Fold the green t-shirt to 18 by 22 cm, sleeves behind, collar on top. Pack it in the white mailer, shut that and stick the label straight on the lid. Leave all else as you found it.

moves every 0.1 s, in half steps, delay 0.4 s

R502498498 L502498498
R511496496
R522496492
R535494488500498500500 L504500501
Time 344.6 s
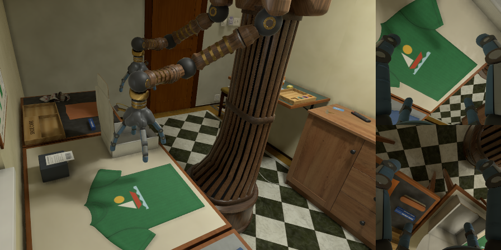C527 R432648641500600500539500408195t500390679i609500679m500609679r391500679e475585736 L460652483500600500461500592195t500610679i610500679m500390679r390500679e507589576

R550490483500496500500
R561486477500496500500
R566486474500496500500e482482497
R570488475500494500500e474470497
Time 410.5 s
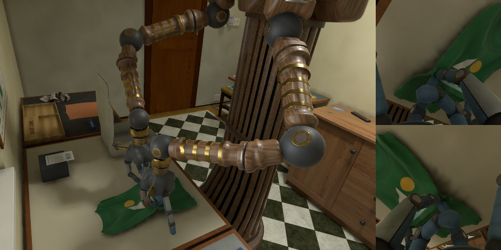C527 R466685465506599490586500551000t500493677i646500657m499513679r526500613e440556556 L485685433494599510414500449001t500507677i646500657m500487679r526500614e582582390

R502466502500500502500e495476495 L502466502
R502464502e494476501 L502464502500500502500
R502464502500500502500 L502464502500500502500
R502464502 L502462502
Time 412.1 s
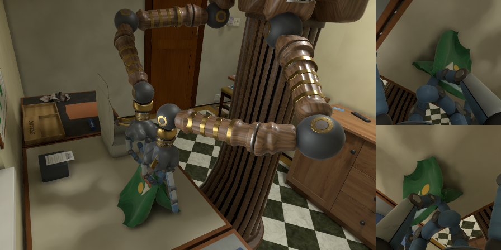C527 R466657465500599486586507551000t500493677i646500657m499513679r526500613e434536560 L485657433488599507414493449001t500507677i646500657m500487679r526500613e587570383

R506464503495500507500 L503464505497500507500e511490496
R503464505494500509500 L505464505494500509500
R507464507496500509500 L505464505494500509500
R507464507496500509500 L507464507494500509500
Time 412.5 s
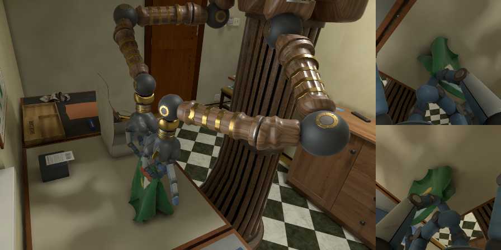C527 R466649465498599485586510551000t500493677i646500657m499513679r526500613e433530562 L485649433486599506414491449001t500507677i646500657m500487679r526500613e588568382

R505464507494500509500 L507464507494500509500
R507464507495500507500 L506464509494500509500
R508464510495500507500 L506464509494500509500
R508466510494500509500e502476498 L508466510497500507500
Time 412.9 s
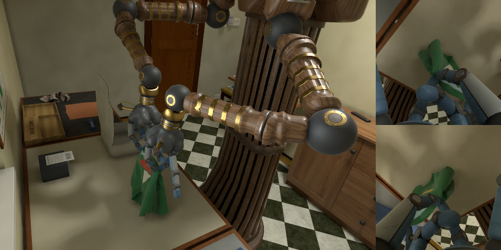C527 R467641465491598481585517550000t500493677i646500657m499513679r526500613e432524562 L485641433479598502415483450001t500507677i646500657m500487679r526500613e591565381

R510466510496500509500e503470494 L510466510497500507500
R510464510496500509500 L510464510494500509500
R508466510494500509500 L511466508494500509500
R508472510495500507500 L508472510495500507500
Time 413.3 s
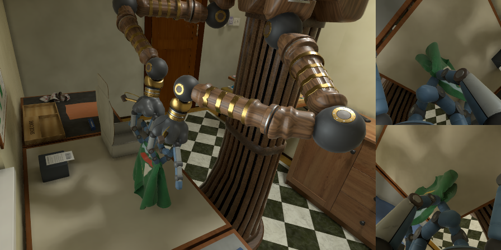C527 R468633466485596477584525549000t500493677i646500657m499513679r526500613e432519564 L487633434472596498417475450001t500507677i646500657m500487679r526500613e594563381

R508474510497500506500 L506474509497500506500
R507478507497500506500 L504476509497500506500
R505482505497500506500 L505480505497500506500
R505486505 L505486505
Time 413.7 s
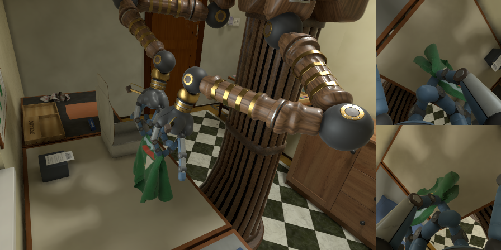C527 R469626468479594473582532548000t500493677i646500657m499513679r526500613e432514565 L489626436466594494419468451001t500507677i646500657m500487679r526500613e597561380

R505488505500500502500 L505490505498500502500
L503494505
hold
hold
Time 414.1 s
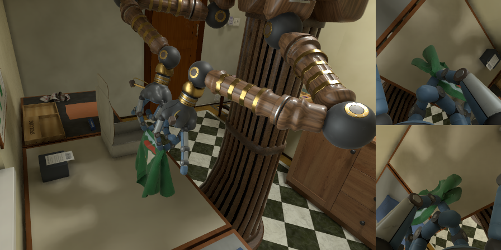C527 R470622469475592471580536547000t500493677i646500657m499513679r526500613e432511565 L489622437463592492420464452001t500507677i646500657m500487679r526500613e599560380

hold
hold
hold
hold
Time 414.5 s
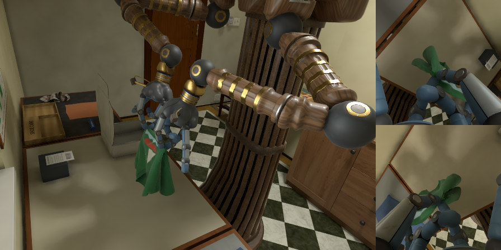C527 R471621469475592471580537547000t500493677i646500657m499513679r526500613e432511565 L490621437462592491420463452001t500507677i646500657m500487679r526500613e598560380

hold
R502498502498500502500
hold
R501498504500500500500
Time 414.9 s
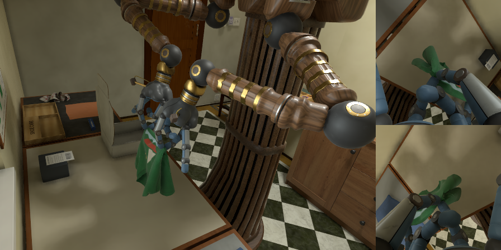C527 R471621469475592471580537547000t500493677i646500657m499513679r526500613e432511565 L490621437462592491420463452001t500507677i646500657m500487679r526500613e599560380

hold
hold
hold
hold
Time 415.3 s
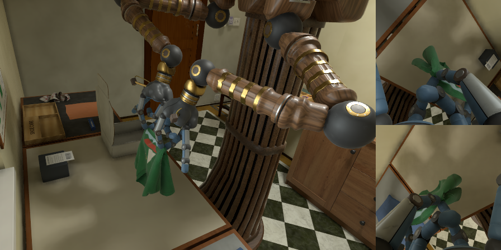C527 R471621469474592470580538547000t500493677i646500657m499513679r526500613e432511565 L490621437462592491420463452001t500507677i646500657m500487679r526500613e599560380

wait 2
R496500499 L496498501
R491502496 L489500496
R483502493 L483502491
R476504487 L478504488
R470504484 L470504484500500502500e485508501
R467506481 L465506481
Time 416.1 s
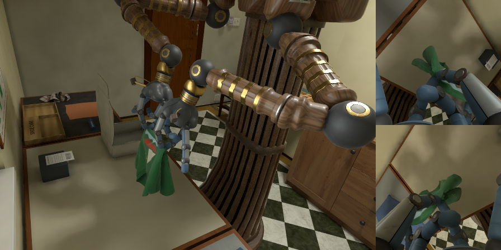C527 R470621468474592471580537547000t500493677i646500657m499513679r526500613e432511565 L489621437462592491420463452001t500507677i646500657m500487679r526500613e598560380

R463506479e501502496 L463506481
R459506478e501504496 L461508478
R457506478e501508494 L460508476
R458508476e501510492 L457506478
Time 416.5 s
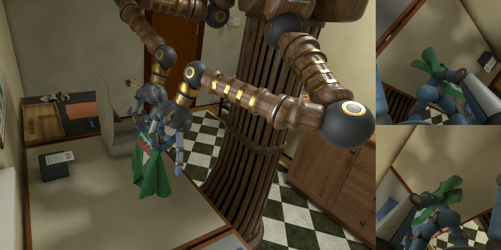C527 R464622465474592471580537547000t500493677i646500657m499513679r526500613e432512565 L483622433462592491420463452001t500507677i646500657m500487679r526500613e594560380

R458508476e501510492 L457506478
R459508478 L460508476
R459506478 L460506476
R459506478498500502500 L458506476
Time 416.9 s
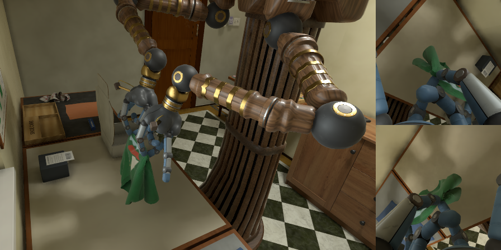C527 R455624459475592471580537547000t500493677i646500657m499513679r526500613e432513564 L474625427462592492420463452001t500507677i646500657m500487679r526500613e589560379

R459508478 L457506478
R459508478 L459508478
R460508476e506510481 L459508478
R460506476 L460506476
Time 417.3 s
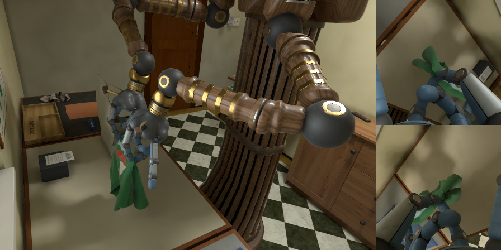C527 R445626453474592471580537547000t500493677i646500657m499513679r526500613e433515562 L464627421462592492420463452001t500507677i646500657m500487679r526500613e582560379

R458506476 L460506476
R458508476 L460508476
R459508478 L457508478
R459506478 L457506478
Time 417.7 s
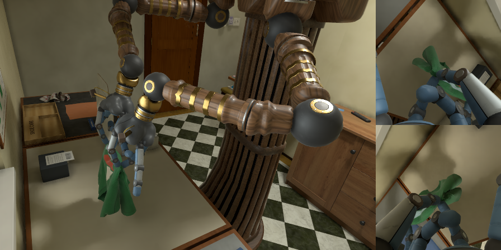C527 R436629447474592471580537547000t500493677i646500657m499513679r526500613e433518559 L454629416462592492420463452001t500507677i646500657m500487679r526500613e576560380

R459506478e508518477 L459506478
R459506478 L460506476
R460506476 L460506476
R460508476 L459506478
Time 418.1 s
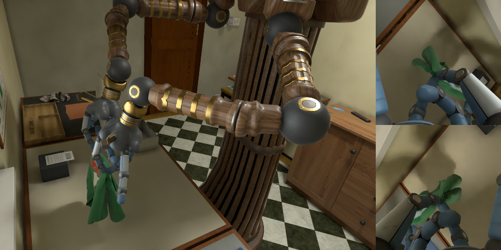C527 R426631441474592471580537547000t500493677i646500657m499513679r526500613e434522556 L445631410462592492420463452001t500507677i646500657m500487679r526500613e569560380

R461506478 L461506478
R465504481 L465506481
R470504484e513516474 L470504484
R476504487e513516476 L476502487
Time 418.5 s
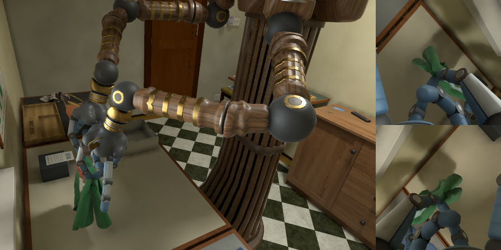C527 R417633435474592471580537547000t500493677i646500657m499513679r526500613e436526552 L435633404462592492420463452001t500507677i646500657m500487679r526500613e561559382

R483500491 L483500491
R489500496 L489498494
L494498499
hold
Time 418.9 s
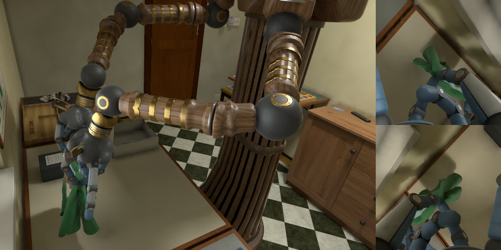C527 R409635431474592470580537547000t500493677i646500657m499513679r526500613e438529548 L427635399462592492420463452001t500507677i646500657m500487679r526500613e556559383

hold
hold
hold
R502498502
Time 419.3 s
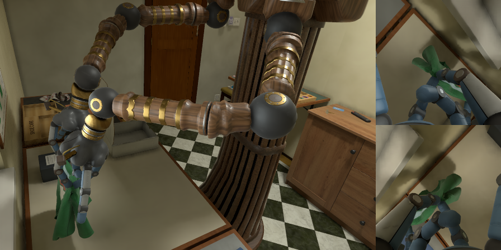C527 R406635429474592470580538547000t500493677i646500657m499513679r526500613e439531547 L425635397462592491420463452001t500507677i646500657m500487679r526500613e554559384

hold
hold
R505500505 L505502505
R509506508 L509506508500502502500
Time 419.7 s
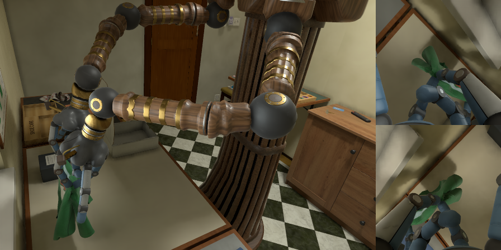C527 R406635429474592470580538547000t500493677i646500657m499513679r526500613e439531547 L425635397462592491420462452001t500507677i646500657m500487679r526500613e554559384

R512510510500500502500 L512510510
R516514511 L516514511498500502500
R518518514498500502500 L520518512
R521524516498500502500 L522520514500500502500
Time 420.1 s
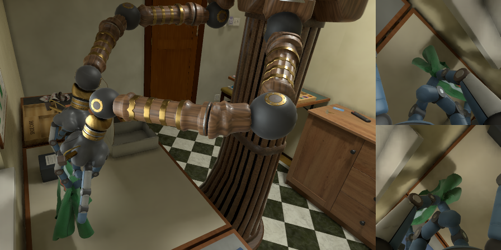C527 R407636429474592470580538547000t500493677i646500657m499513679r526500613e439531547 L426636398461592492420462453001t500507677i646500657m500487679r526500613e555560384

R525528517498500502500 L525526517499500504500
R529530518499500504500e502512498 L527530519
R531530520e502510498 L529530518498500502500
R531530520e502516500 L531532520
